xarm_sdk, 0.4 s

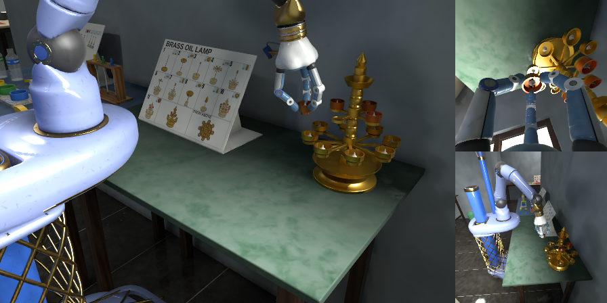R 396 -403 218, 15 -18 -97, 67 -70 23, 29, tips 0 -20 146, 21 12 146, -20 11 146. Base. Camera -359 -763 500, 71 55 -44, 61 -79 0
arm.set_servo_cartesian([396.4, -403.0, 218.5, 166.4, 0.6, 43.6])
arm.set_gripper_position(172)
arm.move_thumb(0.0, -20.0, 145.5)
arm.move_index(21.0, 11.6, 145.6)
arm.move_middle(-20.3, 11.3, 145.8)
base.move(0.0, 0.0, 0.0)

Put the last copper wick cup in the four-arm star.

arm.set_servo_cartesian([436.1, -455.9, 241.2, 167.0, 0.6, 69.3])
arm.set_gripper_position(85)
arm.move_thumb(0.0, -7.7, 140.0)
arm.move_index(2.0, 2.6, 136.6)
arm.move_middle(-1.4, 2.7, 136.8)
